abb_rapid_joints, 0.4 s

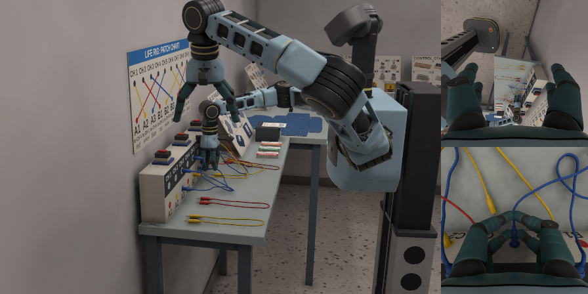R joints 88 59 -96 85 90 -82 -58, 516 -350 54, -1 0 -100, 10 100 0, 0, tips 19 -7 128, 19 4 128, -19 10 130, -19 -11 130. L joints 152 49 -123 82 -45 105 36, 437 273 404, 2 -20 -98, 100 8 0, 112, tips 19 66 131, 19 -66 131, -19 -66 131, -19 66 131. Torso joints 696. Base. Camera 289 1291 638, 11 -95 -29, -99 -11 -1
T_ROB_R: MoveAbsJ [88.3,59.3,-96.4,85.4,89.9,-82.4,-58.1], vmax, fine, tool0;
T_ROB_R: g_MoveTo 0.0;
T_ROB_R: Set_thumb [18.6,-6.7,128.1];
T_ROB_R: Set_index [18.6,3.9,127.7];
T_ROB_R: Set_middle [-18.6,10.4,129.8];
T_ROB_R: Set_ring [-18.6,-11.2,129.9];
T_ROB_L: MoveAbsJ [151.8,48.9,-123.4,81.7,-44.8,105.2,35.5], vmax, fine, tool0;
T_ROB_L: g_MoveTo 111.7;
T_ROB_L: Set_thumb [18.6,66.1,131.0];
T_ROB_L: Set_index [18.6,-66.1,131.0];
T_ROB_L: Set_middle [-18.6,-66.1,131.0];
T_ROB_L: Set_ring [-18.6,66.2,131.0];
Set_torso [696.4];
Set_base [0.0,0.0,0.0];

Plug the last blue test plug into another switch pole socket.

T_ROB_R: MoveAbsJ [87.9,56.8,-96.2,81.3,90.1,-82.2,-59.7], vmax, fine, tool0;
T_ROB_R: Set_thumb [18.6,6.8,120.4];
T_ROB_R: Set_index [18.6,-17.8,113.8];
T_ROB_R: Set_middle [-18.6,-18.0,112.9];
T_ROB_R: Set_ring [-18.6,16.7,112.9];
T_ROB_L: MoveAbsJ [151.3,48.4,-123.5,81.0,-44.8,105.1,35.2], vmax, fine, tool0;
